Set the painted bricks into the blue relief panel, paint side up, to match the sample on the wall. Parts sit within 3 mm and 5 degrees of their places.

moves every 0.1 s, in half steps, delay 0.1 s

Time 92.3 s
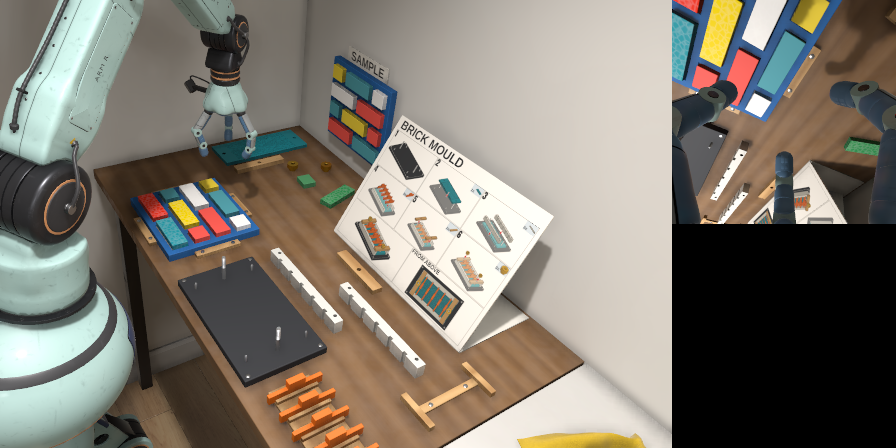C536 R456668551500600499584500555084t500450646i542525646m457525647e434554485

done
